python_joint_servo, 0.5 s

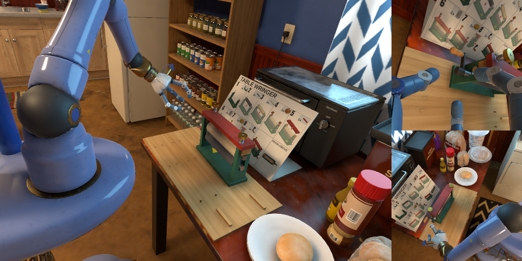R joints -56 43 -1 99 -69 56 -156, 511 306 191, 71 -36 -61, -25 -93 26, 56, tips 0 -35 147, 31 18 146, -31 18 147. Torso joints 558. Base. Camera 101 -522 606, 44 74 -51, 88 -46 9
arm.servo_j([-0.976, 0.752, -0.014, 1.736, -1.212, 0.984, -2.717])
arm.gripper.move(0.056)
arm.move_thumb(0.000, -0.035, 0.147)
arm.move_index(0.031, 0.018, 0.146)
arm.move_middle(-0.031, 0.018, 0.147)
torso.move(0.558)
base.move(0.000, 0.000, 0.000)

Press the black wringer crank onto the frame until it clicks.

arm.servo_j([-0.979, 0.746, -0.010, 1.734, -1.203, 0.996, -2.725])
arm.gripper.move(0.055)
arm.move_thumb(0.000, -0.036, 0.146)
arm.move_index(0.031, 0.017, 0.146)
arm.move_middle(-0.031, 0.019, 0.147)
